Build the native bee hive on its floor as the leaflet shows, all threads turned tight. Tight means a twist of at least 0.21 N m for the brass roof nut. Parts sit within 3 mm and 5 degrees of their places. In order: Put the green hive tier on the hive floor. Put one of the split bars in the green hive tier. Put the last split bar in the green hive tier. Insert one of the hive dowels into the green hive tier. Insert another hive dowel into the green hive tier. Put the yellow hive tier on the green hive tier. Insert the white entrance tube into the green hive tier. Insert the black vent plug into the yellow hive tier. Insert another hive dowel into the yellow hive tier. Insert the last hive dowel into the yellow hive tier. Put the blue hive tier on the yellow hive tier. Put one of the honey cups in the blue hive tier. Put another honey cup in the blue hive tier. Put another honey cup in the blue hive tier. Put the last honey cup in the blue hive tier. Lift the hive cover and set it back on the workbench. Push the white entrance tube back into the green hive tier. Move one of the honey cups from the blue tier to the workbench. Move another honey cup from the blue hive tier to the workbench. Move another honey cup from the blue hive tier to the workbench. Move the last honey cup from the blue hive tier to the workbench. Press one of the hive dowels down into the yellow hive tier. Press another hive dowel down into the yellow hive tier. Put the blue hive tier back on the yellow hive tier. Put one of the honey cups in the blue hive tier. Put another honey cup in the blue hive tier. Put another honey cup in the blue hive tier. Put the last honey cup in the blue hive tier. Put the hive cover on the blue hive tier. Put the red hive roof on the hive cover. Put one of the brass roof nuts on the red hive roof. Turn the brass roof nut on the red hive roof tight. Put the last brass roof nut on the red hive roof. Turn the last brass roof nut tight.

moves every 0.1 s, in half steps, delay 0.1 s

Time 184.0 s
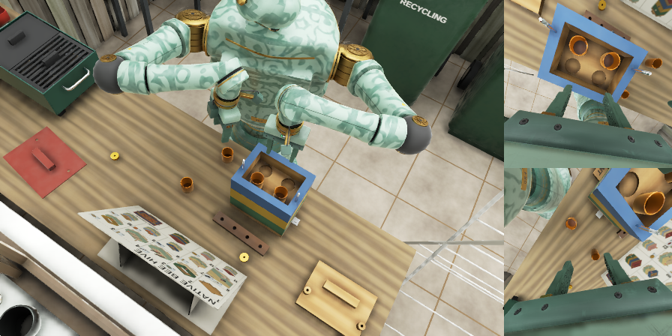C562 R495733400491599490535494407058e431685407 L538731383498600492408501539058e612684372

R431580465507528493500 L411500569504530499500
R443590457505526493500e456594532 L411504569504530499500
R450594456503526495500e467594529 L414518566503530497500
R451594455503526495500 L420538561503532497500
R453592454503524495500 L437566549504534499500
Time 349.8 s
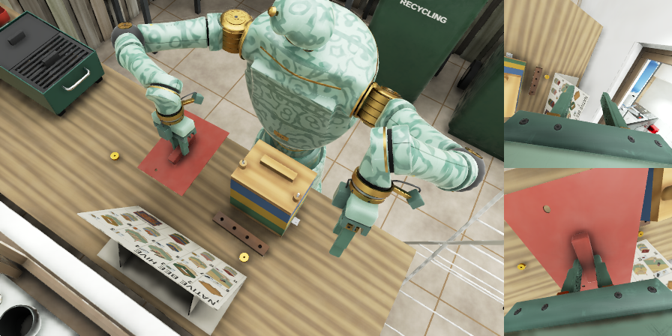C562 R473733383511597481584480449023e429702454 L558673302479588457469452418049e625668341

R598462468488440505500
R596464470490440504500
R596466473490438504500
R596470475490438507500
R596474478490440507500
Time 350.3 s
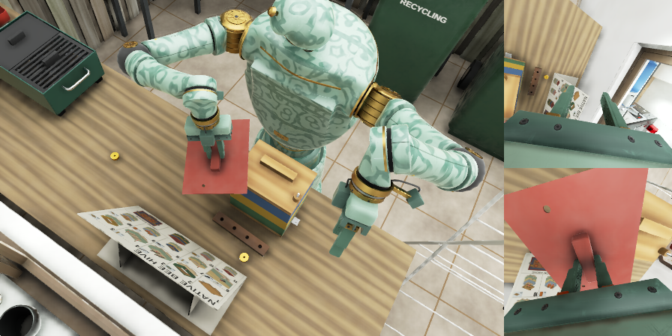C562 R498724375517596480598483504023e438699433 L558673302479588456469452418049e626668341

R593478481490440507500
R591480485490440507500
R588486488490438507500
R588492491490438507500
R584498495491440508500
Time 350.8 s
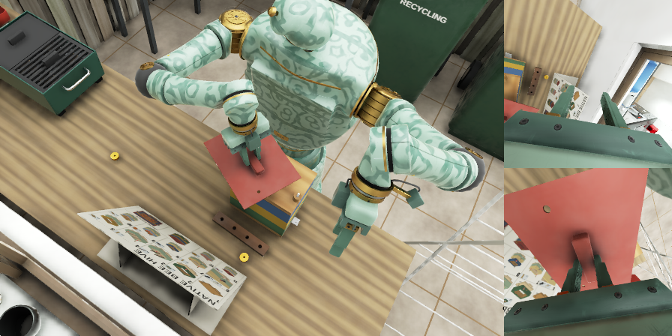C562 R522720370521596483582492557023e453698415 L558673302479588456469452418049e626668341

R578502497491444508500
R558512499494458505500 L501498501
R535520500496474504500
R517516501499488501500
R507506502499494499500
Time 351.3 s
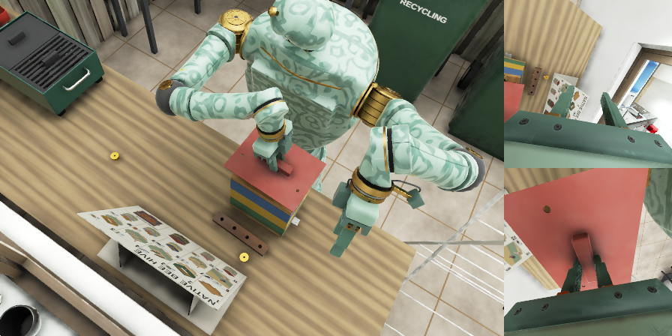C562 R537723370521597486555500584023e466702404 L558673302479588457469452418049e626668341

R503500500
R501500501
hold
R500498503
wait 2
R500502500e506508497
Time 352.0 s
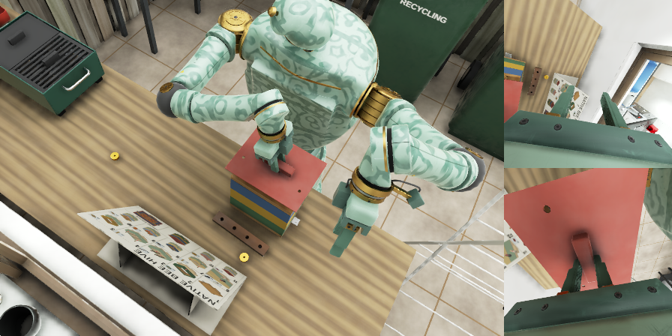C562 R538724369522596486553500585023e467703404 L558673302479588456469452418049e626668341

R500506500500500503500
R501510501
R501512501
R501514501
R500516500
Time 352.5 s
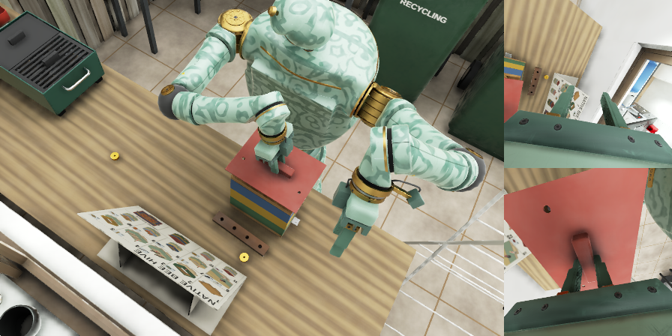C562 R538726369521597486553501585023e468706404 L558673302479588456469452418049e626668341

R499518501
R500518503
R501514501
R501510501
R503504503500498500500
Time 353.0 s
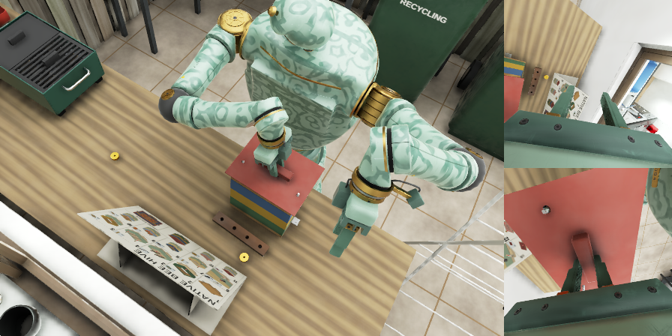C562 R538731369521597486554501584023e467710404 L558673302479588456469452418049e626668341

R504498504
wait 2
R501498501
hold
R499498501
hold
